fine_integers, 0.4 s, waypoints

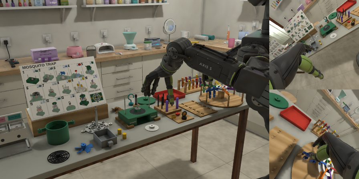R 386 -344 115, 0 1 -100, 90 -43 0, 11, tips 14 28 124, 15 65 125, 6 43 74, -10 40 66, -21 40 59. L 286 453 311, 0 -1 -100, -94 35 0, 96, tips 15 12 123, 21 -106 124, 4 -106 125, -13 -107 122, -28 -104 102. Base. Camera -143 1211 646, 55 -76 -33, -81 -58 -2
38599,-34398,11487,-26501,-16711,-85,1102,1381,2836,12393,1520,6537,12549,630,4339,7387,-988,4023,6587,-2101,3959,5915,28632,45300,31112,17955,-25739,74,9600,1506,1201,12308,2109,-10567,12423,399,-10620,12530,-1253,-10689,12155,-2813,-10438,10222,0,0,0

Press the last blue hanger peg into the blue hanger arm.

39172,-35003,12455,-26588,-16686,-20,1040,1696,2845,12506,1504,6501,12544,623,4358,7399,-993,4013,6582,-2073,3963,5924,28848,45147,31133,17949,-25731,35,9600,1506,1197,12309,2109,-10565,12424,399,-10619,12530,-1253,-10689,12155,-2813,-10438,10222,5,-7,2
